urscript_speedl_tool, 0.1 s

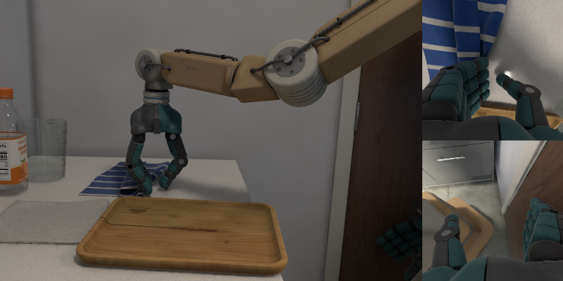R 616 624 1244, -65 75 4, 9 3 100, 156, tips 0 -96 181, 43 93 184, 14 93 184, -14 93 184, -43 93 184. L -121 304 979, 0 100 0, 99 0 15, 15, tips 0 22 180, 43 -19 184, 14 -19 184, -14 -19 184, -43 -19 184. Camera 1245, 1 21 98, 100 -3 0

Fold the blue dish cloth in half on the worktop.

speedl(in_tool([0.000, 0.000, 0.000, 0.00, 0.00, 0.00]), a=5) # right
rq_move(0) # right
set_thumb([0.000, 0.000, 0.000]) # right
set_index([0.000, 0.000, 0.000]) # right
set_middle([0.000, 0.000, 0.000]) # right
set_ring([0.000, 0.000, 0.000]) # right
set_little([0.000, 0.000, 0.000]) # right
speedl(in_tool([0.011, 0.032, -0.080, 0.09, 0.02, 0.00]), a=5) # left
rq_move(230) # left
set_thumb([0.000, 0.000, 0.000]) # left
set_index([0.000, 0.000, 0.000]) # left
set_middle([0.000, 0.000, 0.000]) # left
set_ring([0.000, 0.000, 0.000]) # left
set_little([0.000, 0.000, 0.000]) # left
